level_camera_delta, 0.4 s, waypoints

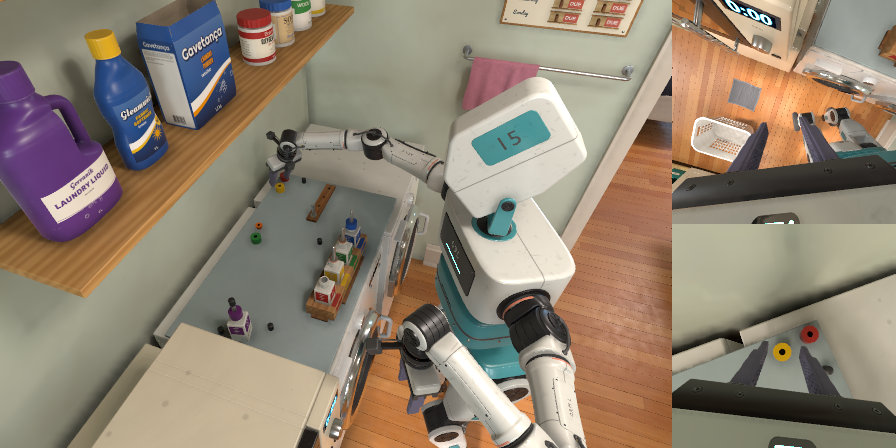R -240 1051 1301, -27 91 32, 77 0 64, 58. L 141 882 376, 0 100 0, -14 0 99, 60. Base. Camera 1121, -1 71 71, 100 1 0

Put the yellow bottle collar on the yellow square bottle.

R499539498500500500500 L500500500 B500500500
